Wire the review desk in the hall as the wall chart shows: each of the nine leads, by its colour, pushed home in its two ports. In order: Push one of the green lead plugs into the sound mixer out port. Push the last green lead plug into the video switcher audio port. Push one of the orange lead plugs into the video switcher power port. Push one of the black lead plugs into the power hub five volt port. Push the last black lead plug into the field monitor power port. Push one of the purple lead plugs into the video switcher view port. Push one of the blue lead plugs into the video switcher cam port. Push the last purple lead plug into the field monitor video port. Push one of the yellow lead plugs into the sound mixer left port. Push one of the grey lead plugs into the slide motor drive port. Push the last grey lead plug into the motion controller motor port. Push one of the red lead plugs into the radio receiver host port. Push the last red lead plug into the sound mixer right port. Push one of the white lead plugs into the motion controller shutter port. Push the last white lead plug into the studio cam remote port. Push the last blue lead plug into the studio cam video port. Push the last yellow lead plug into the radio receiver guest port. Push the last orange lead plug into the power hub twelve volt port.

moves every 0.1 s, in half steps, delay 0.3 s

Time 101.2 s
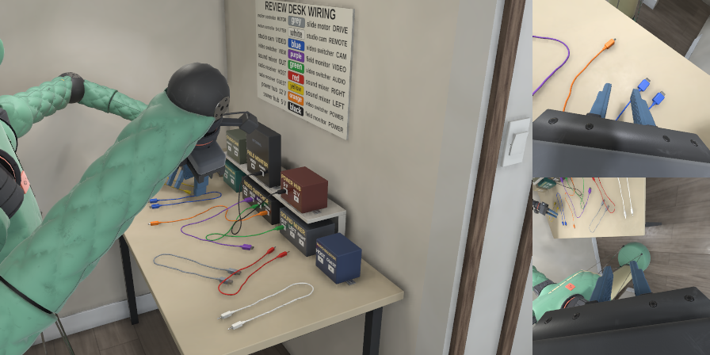C522 R470590451485585550551550431030e400614355 L405701700459579455427501569034e312607725

L495516519498528508500
L497506510
L497502505502504501500
hold
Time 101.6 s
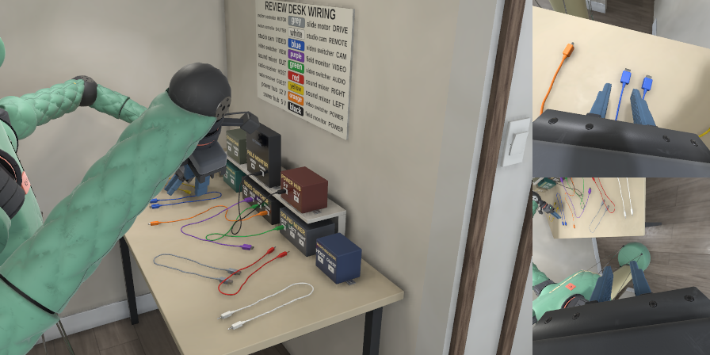C522 R470590451484585550551550431030e400614355 L400709706436571472461501592034e323609724

hold
hold
hold
L479508494
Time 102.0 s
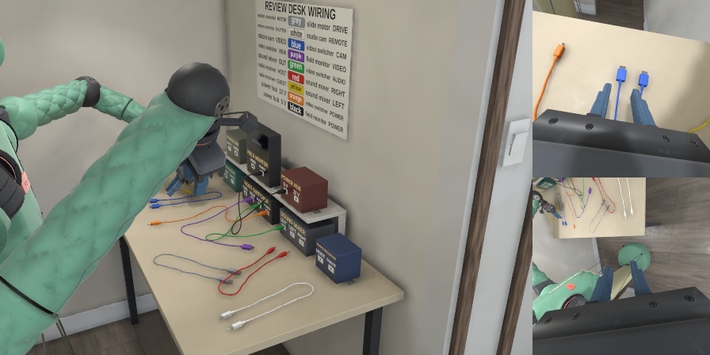C522 R470590451485585550551550431030e400614355 L400710707433570476466500594034e325610723

L460520487
L443534481
L439540480501498498500e470516504
L456534486e485512502
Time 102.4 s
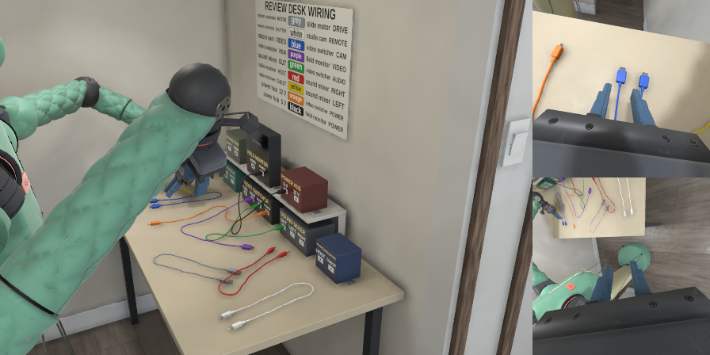C522 R470590451484585550551550431030e400614355 L397711706433570476466500594034e324610724

L479520494500500500486e504508499
L492514498e515506498
L498512499e513510497
Le509508498
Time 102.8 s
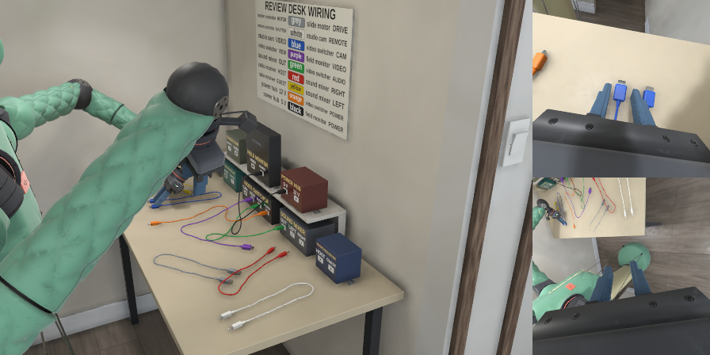C522 R469590451485585550551550431030e400614355 L387719702434571476466500594034e317612725

L496502501
hold
hold
L498498501500500500490
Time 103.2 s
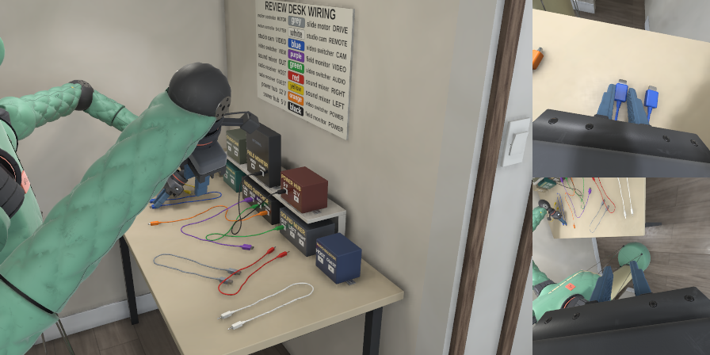C522 R470590451484585550551550431030e400614355 L387721702433571476466500594021e317613725

L498498501500500500490
L498498499500500500490
hold
hold
L498498501
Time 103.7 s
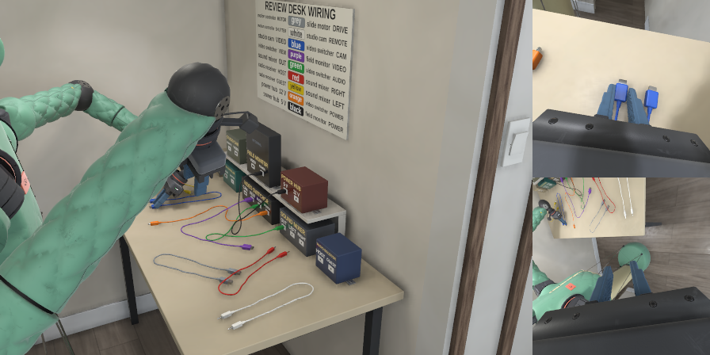C522 R470590451484585550551550431030e400614355 L387721702433571476466500594020e317613725

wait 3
L498484499499498498500
L502468501501492498500
L509446498501480496500
L518426494502466492500e470476504
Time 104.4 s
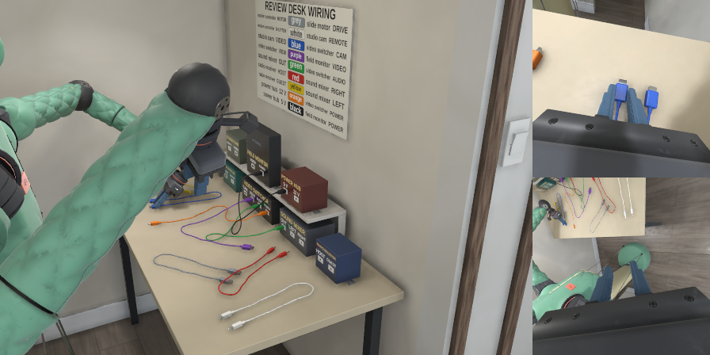C522 R470590451484585550551550431030e400614355 L387721702433571476466500594020e317613725

L526410495505448489500e455472507
L535402495509434490500e443474504
Re508490502 L543398495511426489500e439474502
L545402495511424489500e438478500
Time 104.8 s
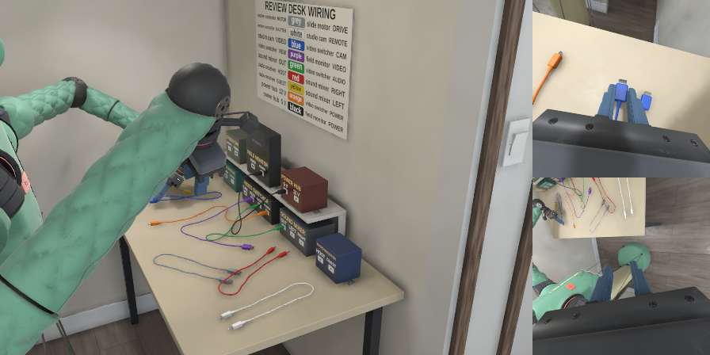C522 R470590451484585550551550431030e400614355 L389710702440573467452500588020e310609726

L546400498513422491500e438482498
L548398500514422493500e447476496
L549404503516422496500
L553412504513422497500
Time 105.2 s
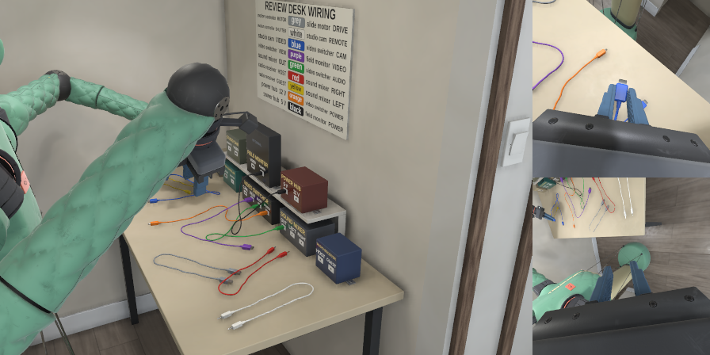C522 R470590451484585550551550431030e399614355 L398689700470581450414499551020e295603726

L567432503511422499500
L581452505508422500500e523478500
L594478506504422501500e539478502
L599500508501422498500e549486503
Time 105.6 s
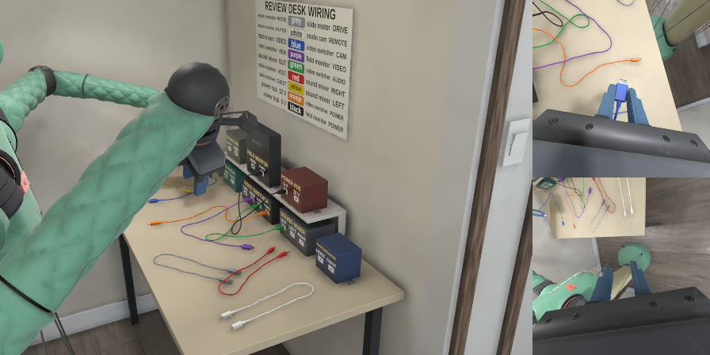C522 R470589451485585550551550431030e399614355 L410668701503587451400500494020e283599725

L596526505495422495500e549492503
L581546505494422490500e545500502
L559558503495428488500e529502501
L543564503494436484500e522512502
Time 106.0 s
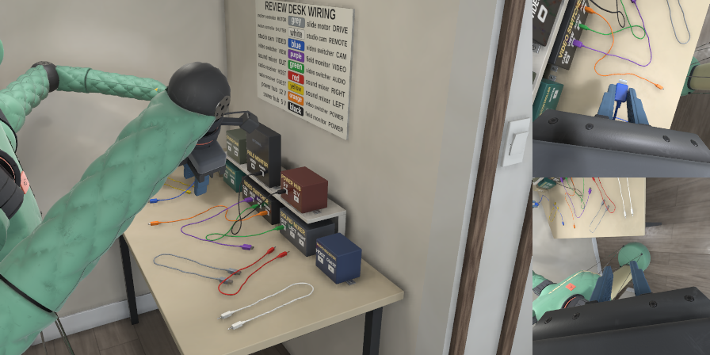C522 R470589451484585550551550431030e400613355 L430662702528589463421500439020e289595725

L534564503496442484500e526530503
L530560504497446487500e528536503
L528558503499450487500e532542502
Re508498502 L530558506502452486500e539544502
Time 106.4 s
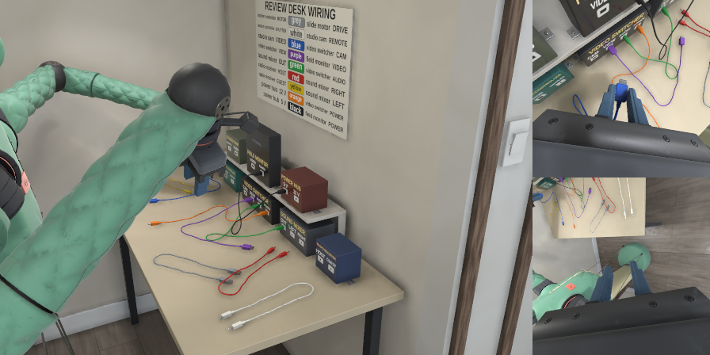C522 R470590451484585550551550431030e400614355 L445674703551584481465500407020e295596725

L537560508502452486500
L543560511502452486500
L543564516504454486500
L549572519505456489500e584564489
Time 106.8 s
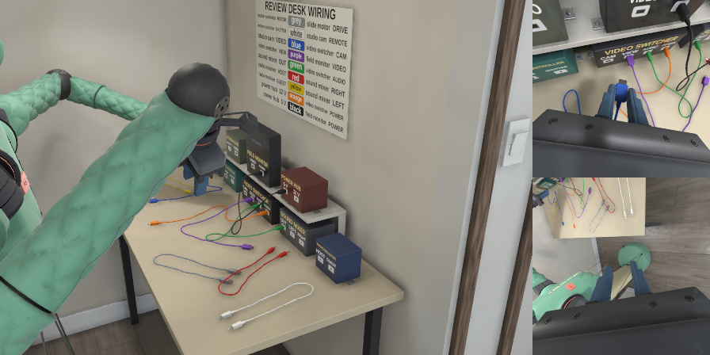C522 R470590451485585550551550431030e400614355 L452687704562578502503500400020e300604726

L546572521506466491500e582554487
L533562517505480495500
L520552511
L509532506
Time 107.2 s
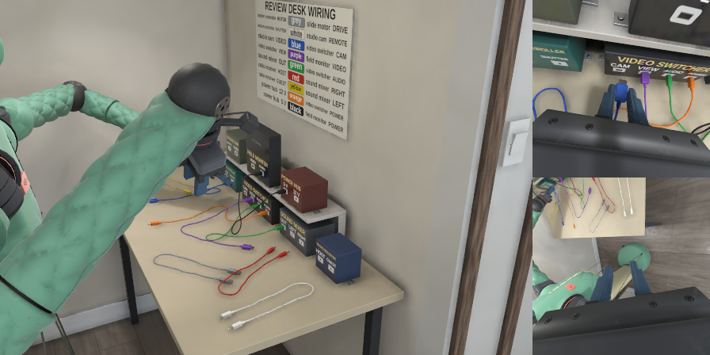C522 R470590451484585550551550431030e399614355 L463701707565572525537499407020e314616725

L503516505
L499506502
hold
L498498501500498500500
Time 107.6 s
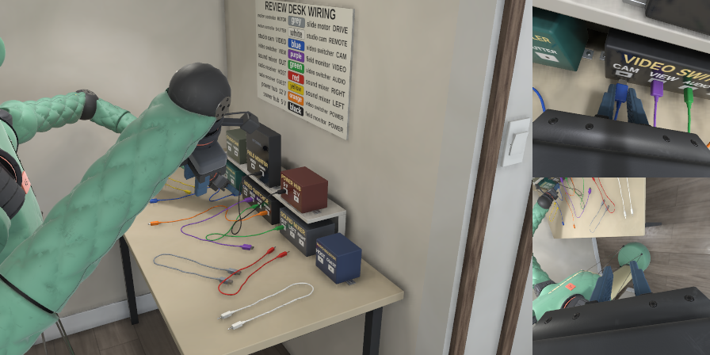C522 R470590451484585550551550431030e399614355 L469712710564570532545500411020e322623723

hold
hold
L501498504
L510498509
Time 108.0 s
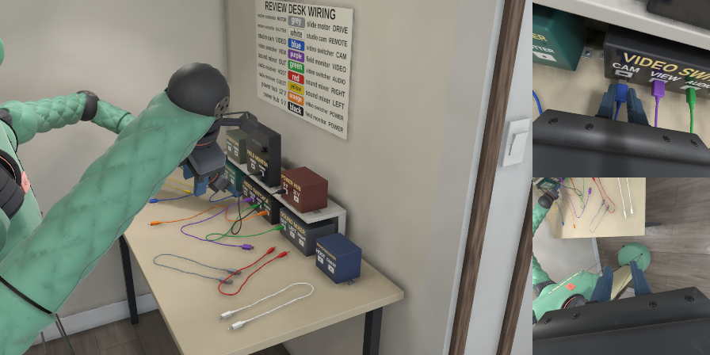C522 R470590451485585550551550431030e399614355 L469713710563570533545501411020e323623723

L517498513
L521498514
L522498512
L517498513501500498500
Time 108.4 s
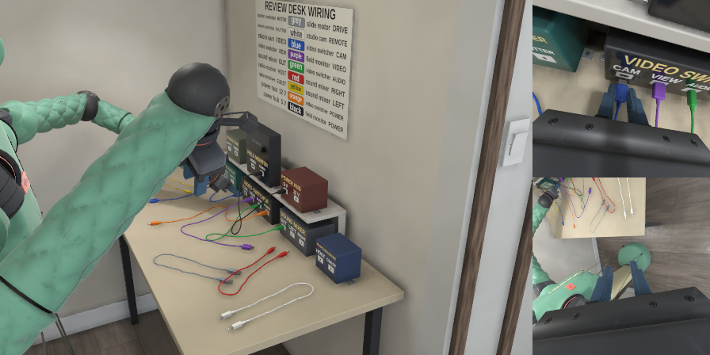C522 R470590451485585550551550431030e399614355 L471713711563570533546501411020e324623723

L508498508
hold
L504498507
L508498508
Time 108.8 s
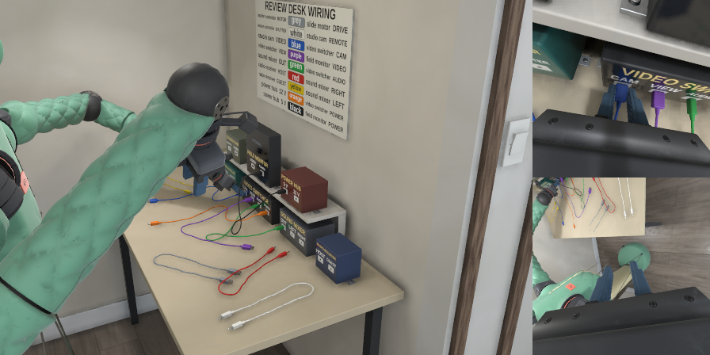C522 R470590451485585550552550431030e400614355 L474713713563571532545500411020e326623722

hold
hold
hold
L499498502501500498500
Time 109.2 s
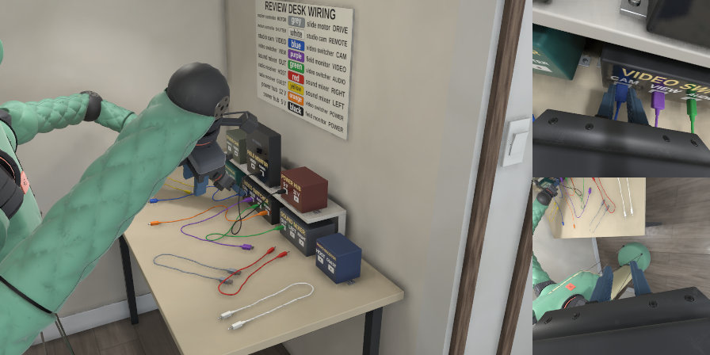C522 R470590451485585550551550431030e400614355 L474713713563571532545500411020e327623722

L499498504503500497514
hold
hold
hold
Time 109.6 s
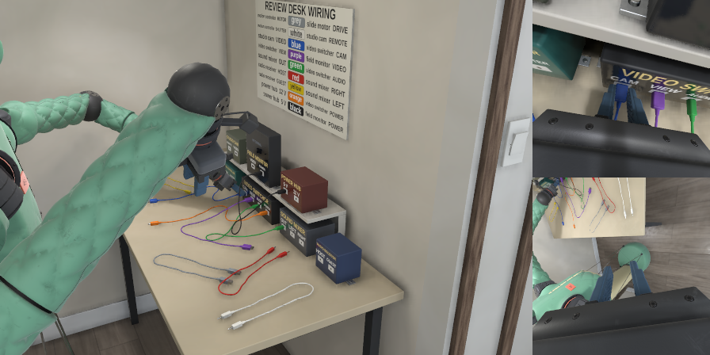C522 R470590451484585550551550431030e400613355 L474713713563571532545500411020e326623722

L494494498
L486488496
L476476489
L461460475498502499500
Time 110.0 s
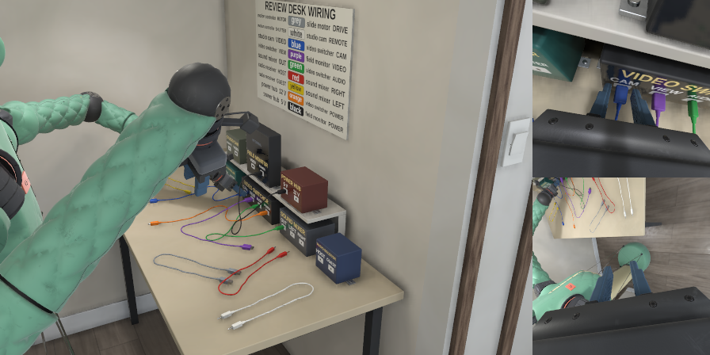C522 R470590451485585550551550431030e399614355 L475713713564570533545501411034e326624722

L451446458498504499500e467478508
L451438435499510502500e469468508
L459438413499518502500e480472505
L479454393499524504500e504480501
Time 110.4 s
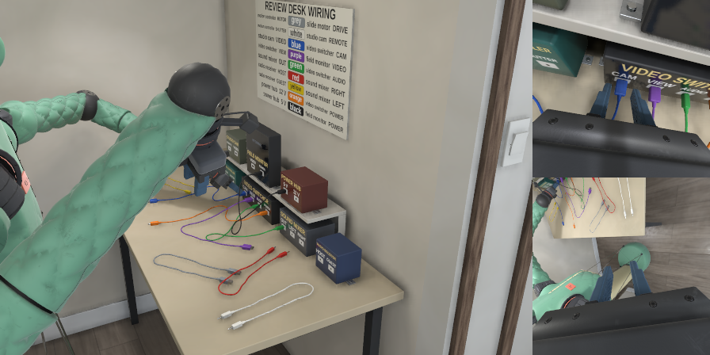C522 R470590451484585550551550431030e399614355 L470708710564570532544500410034e321622723

L496470381498530506500e528488497
L510484370497534503500e547490494
L513494367497536503500e558494491
L513502367499536502500e563504488
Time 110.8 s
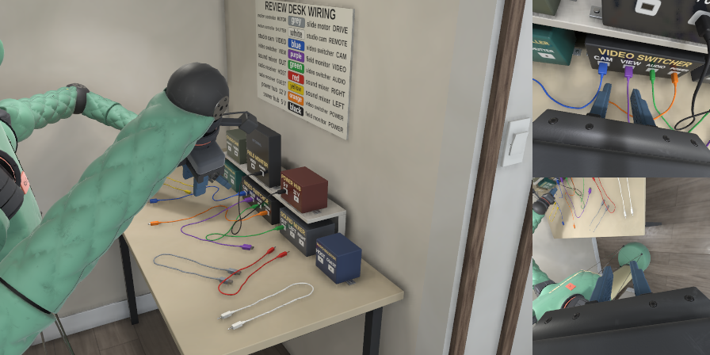C522 R469589451485585550551550431030e399614355 L462696692566571524533501406034e315616725

L509512366500536500500e568508485
L503524372499532498500e567518483
L500536374499532498500e567528481
L500538390499528498500e561534479
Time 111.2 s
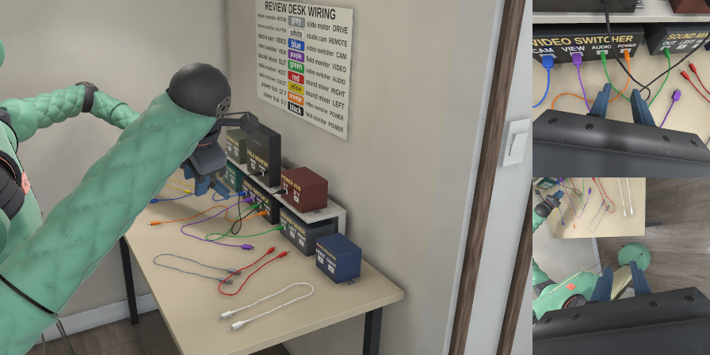C522 R470590451484585550551550431030e400614355 L465694662568573505507501400034e325615723

L500538407499524498500e555534479
L499528434499518496500e544522483
L498516462499510498500e528514489
L496504482498506499500
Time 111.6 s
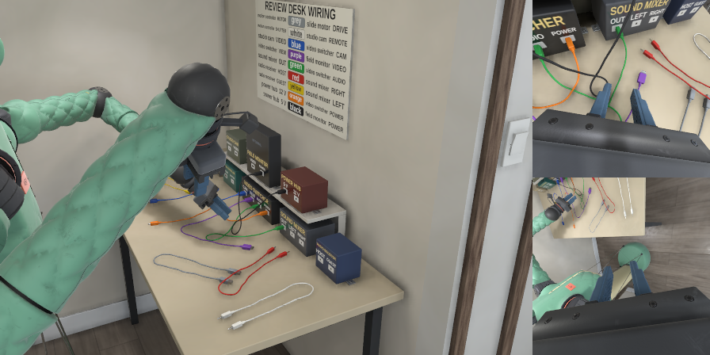C522 R470590451484585550551550431030e400614355 L466702636569572489485500401034e338620720

hold
L498496501
hold
L500500500
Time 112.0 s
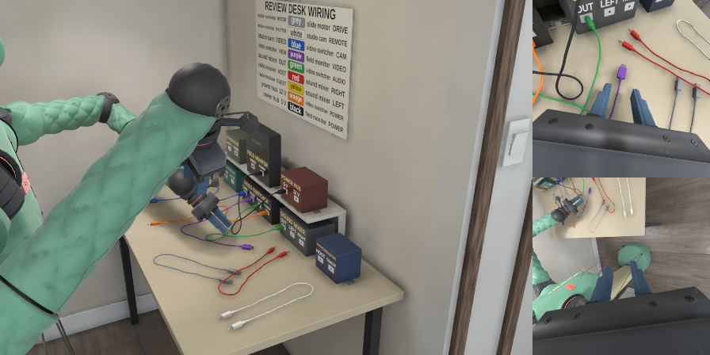C522 R470590451484585550551550431030e400614355 L466706625568571482475500403034e343624718

L511506497
L524516494
L547530488500502500500
L560542483501504498500e569524467
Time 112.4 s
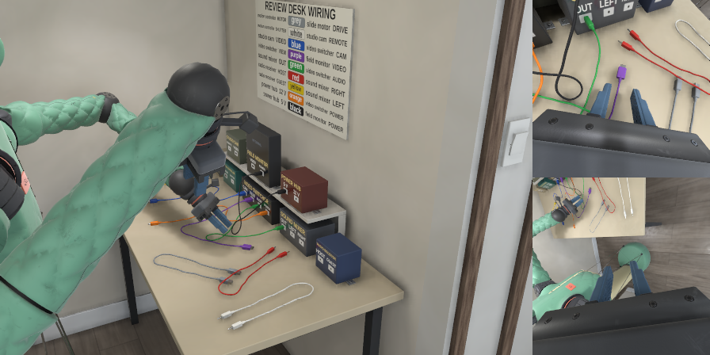C522 R470590451485585550551550431030e400614355 L466707625568571482475500403034e343624717

L558544484e565522468
L540536490500502500500
L520524495
L505514497500500500486
